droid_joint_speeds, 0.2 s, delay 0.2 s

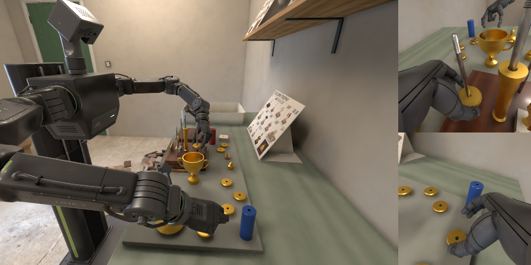R joints 98 74 -117 88 123 -30 4, 560 -367 74, 1 50 -87, 100 -1 0, 58, tips 12 4 104, 20 74 106, 6 74 105, -9 34 56, -18 33 50. L joints 90 37 -103 93 119 -36 2, 516 18 86, -36 -36 -86, -70 71 0, 25, tips 13 -11 105, 13 -60 105, 5 -38 56, -8 -35 49, -18 -34 45. Torso joints 671. Base. Camera 567 -709 440, -6 93 -37, 100 6 0

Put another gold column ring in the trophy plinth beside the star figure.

[0.00, 0.00, 0.00, 0.00, 0.00, 0.00, 0.00, 0.29, 0.000, 0.000, 0.000, 0.000, 0.000, 0.000, 0.000, 0.000, 0.000, 0.000, 0.000, 0.000, 0.000, 0.000, 0.000, -0.02, 0.00, 0.01, -0.01, -0.01, 0.00, -0.01, 0.71, -0.009, 0.028, 0.004, -0.004, -0.029, 0.005, 0.000, 0.000, 0.000, 0.000, 0.000, 0.000, 0.000, 0.000, 0.000, 0.000, 0.000, 0.000, 0.00]
